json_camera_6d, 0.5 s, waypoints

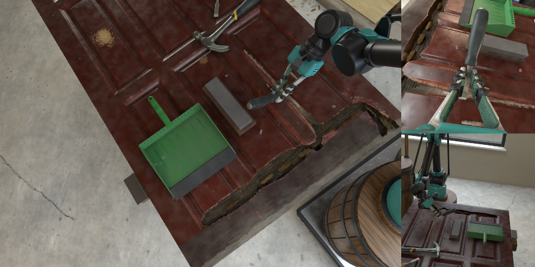R 245 -123 984, -40 63 66, -56 -74 37, 12. Camera 1793, -19 -32 -93
{"arm": {"position": [0.245, -0.123, 0.984], "rotation": [-0.728, 0.219, -0.650, -0.556, -0.744, 0.371], "gripper": 0.012}}

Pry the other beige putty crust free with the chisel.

{"arm": {"position": [0.254, -0.094, 0.991], "rotation": [-0.712, 0.196, -0.674, -0.556, -0.744, 0.371], "gripper": 0.000}}
